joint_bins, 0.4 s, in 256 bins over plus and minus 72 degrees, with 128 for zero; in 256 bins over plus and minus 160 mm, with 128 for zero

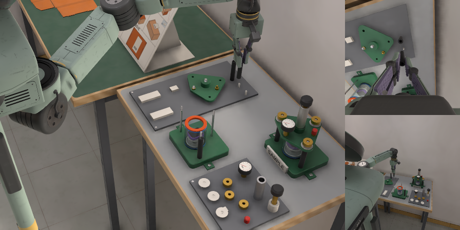R joints -33 106 84 67 -103 -101 -109, 839 -23 118, 0 0 -100, 96 -30 0, 11. Torso joints 591. Base. Camera 64 -927 1005, 37 62 -69, 86 -50 1

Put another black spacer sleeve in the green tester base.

116 136 119 156 116 126 108 18 128 128 128 128
